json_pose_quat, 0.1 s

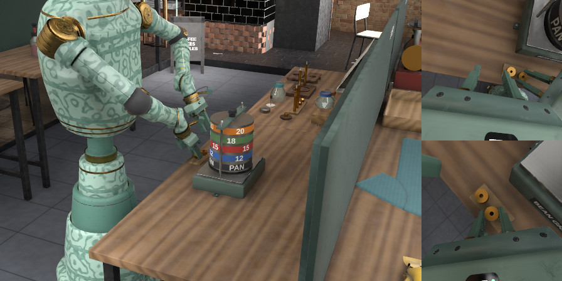R 325 197 29, 25 44 -86, 86 -51 0, 29. L 315 312 103, 49 0 -87, -1 -100 -1, 49. Base. Camera 1080 -1500 888, -35 85 -39, 92 39 2
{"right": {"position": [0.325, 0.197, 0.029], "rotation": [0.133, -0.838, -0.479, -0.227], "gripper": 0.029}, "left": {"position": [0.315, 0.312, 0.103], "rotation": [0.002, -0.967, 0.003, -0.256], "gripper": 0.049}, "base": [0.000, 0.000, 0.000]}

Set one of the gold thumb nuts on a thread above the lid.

{"right": {"position": [0.325, 0.198, 0.031], "rotation": [0.132, -0.838, -0.479, -0.226], "gripper": 0.000}}
